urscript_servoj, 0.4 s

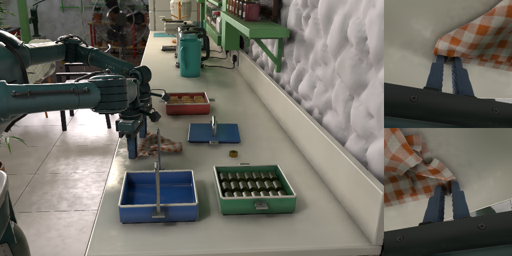R joints 88 -7 -103 73 -89 77 -78, 424 115 13, 1 0 -100, -37 -93 -1, 13. L joints 87 55 -101 96 -93 77 -160, 476 288 13, 1 0 -100, -37 -93 0, 14. Torso joints 507. Base. Camera 329 -1102 534, 21 92 -34, 97 -23 0
servoj([1.5351, -0.1272, -1.7986, 1.2762, -1.5461, 1.3423, -1.3588]) # right
rq_move(225) # right
servoj([1.5227, 0.9514, -1.7627, 1.6764, -1.6267, 1.3379, -2.7840]) # left
rq_move(223) # left
set_torso([0.507])
set_base([0.000, 0.000, 0.0000])

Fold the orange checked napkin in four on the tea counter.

servoj([1.5292, -0.1306, -1.7998, 1.2640, -1.5416, 1.3453, -1.3726]) # right
rq_move(239) # right
servoj([1.5174, 0.9479, -1.7657, 1.6671, -1.6231, 1.3397, -2.7903]) # left
rq_move(240) # left
